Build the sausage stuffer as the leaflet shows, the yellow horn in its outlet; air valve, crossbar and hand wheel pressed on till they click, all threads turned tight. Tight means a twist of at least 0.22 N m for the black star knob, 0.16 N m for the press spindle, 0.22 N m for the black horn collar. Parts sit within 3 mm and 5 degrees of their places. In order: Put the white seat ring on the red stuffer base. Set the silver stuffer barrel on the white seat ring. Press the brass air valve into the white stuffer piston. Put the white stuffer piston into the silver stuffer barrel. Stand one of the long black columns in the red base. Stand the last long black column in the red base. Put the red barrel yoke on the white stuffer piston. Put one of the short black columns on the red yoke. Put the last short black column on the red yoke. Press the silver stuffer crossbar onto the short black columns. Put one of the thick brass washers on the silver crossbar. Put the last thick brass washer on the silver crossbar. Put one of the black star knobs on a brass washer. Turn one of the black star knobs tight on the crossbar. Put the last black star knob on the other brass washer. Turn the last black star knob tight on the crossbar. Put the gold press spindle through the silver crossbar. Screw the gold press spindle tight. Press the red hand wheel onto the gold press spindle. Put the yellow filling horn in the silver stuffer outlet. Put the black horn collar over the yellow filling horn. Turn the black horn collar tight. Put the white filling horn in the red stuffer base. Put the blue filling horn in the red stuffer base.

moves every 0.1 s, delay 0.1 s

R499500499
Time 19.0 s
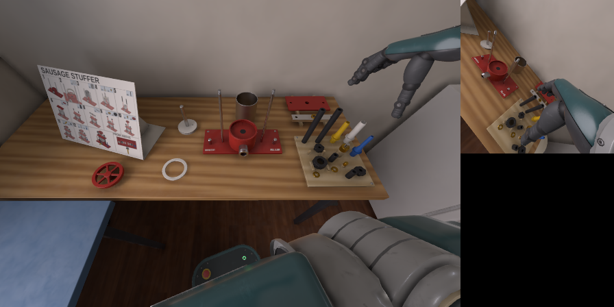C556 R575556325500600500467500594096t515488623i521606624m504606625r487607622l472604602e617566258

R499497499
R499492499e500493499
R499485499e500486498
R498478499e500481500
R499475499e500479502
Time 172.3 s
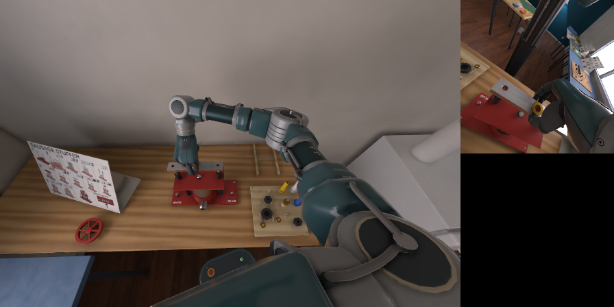C556 R464636327499600499502499400028t515525624i523568625m507568625r490543556l478541551e535584325

R500503498499499501500
R500503498
R499503498
R499503498
R499503499
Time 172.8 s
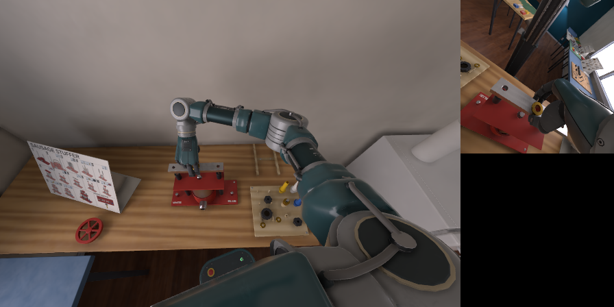C556 R464638326498600498502498400028t515525624i523568625m507568625r490543556l478541551e535586325

R500503499
R500502499
hold
R499499498
hold
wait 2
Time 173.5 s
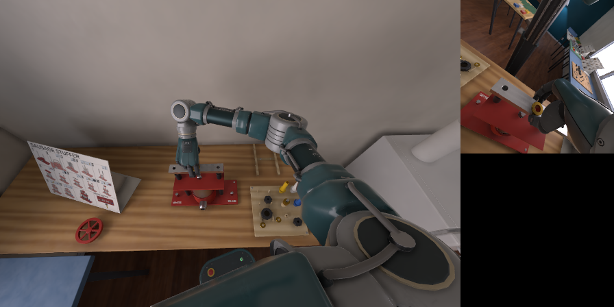C556 R464640326498600498502498400028t515525624i523568625m507568625r490543556l478541551e535586324

R499505499
R499511499
R499513498
R499511498
R500511498t505537484i499482494
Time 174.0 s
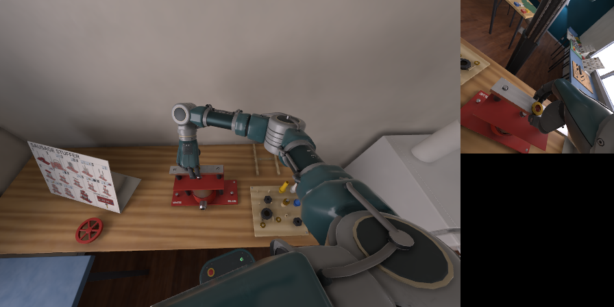C556 R463643327497600498502498400028t515525624i523568625m507568625r490543555l478541551e534588324

R499509499
R499501499
Rm498479491
hold
R499500499
hold
R499504499
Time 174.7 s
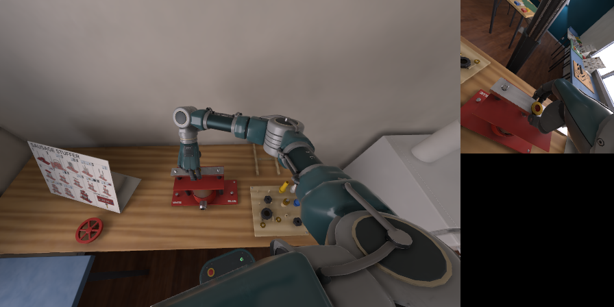C556 R463646327498600498502498400028t516525624i526568625m507568625r490543556l478541551e534589323

R499508499
R499511499
R500514499
R500514499
hold
